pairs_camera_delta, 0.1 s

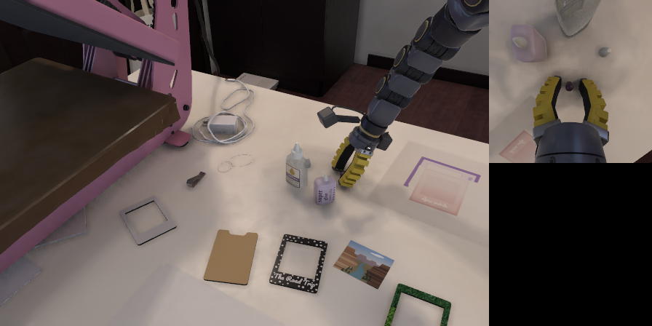R 186 14 785, -35 76 55, -11 -62 78, 30. Camera 536, -7 -77 -63

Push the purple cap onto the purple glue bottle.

position x=+0 y=+4 z=+2 rotation rx=+0.0 ry=+0.2 rz=-0.1 grip=-4
